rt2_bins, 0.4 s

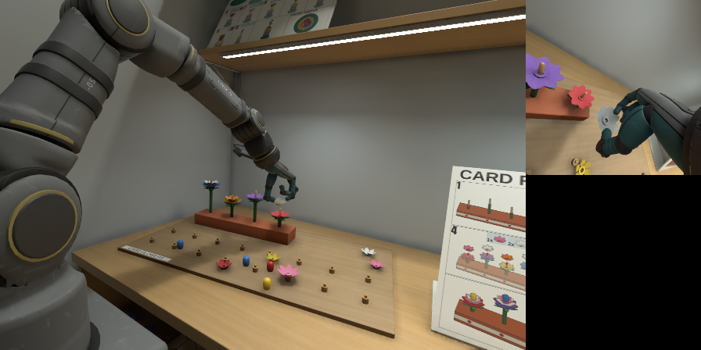R 578 -15 136, -1 0 -100, 87 -50 0, 19, tips 15 17 91, 14 60 92, 5 37 58. Base. Camera -11 -340 314, 83 54 -16, 55 -83 5

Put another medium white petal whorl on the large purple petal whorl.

0 157 188 150 128 127 158 207 128 128 128 128 128 128 128 128 128 128 128 128
